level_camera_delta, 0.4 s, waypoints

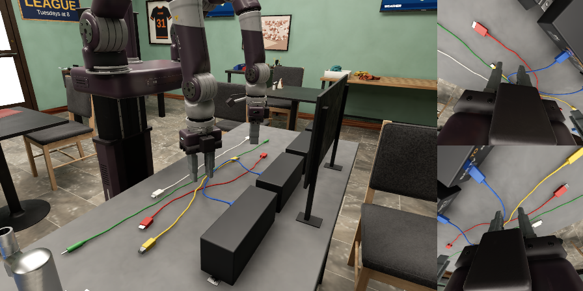R -41 330 609, 0 100 1, -88 1 -48, 34. L 128 331 874, 1 100 -1, -6 -1 -100, 34. Base. Camera 439, 0 38 93, 100 -1 0

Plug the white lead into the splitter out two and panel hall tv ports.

R445503522500553501500 L506504609501450501500 B500500500
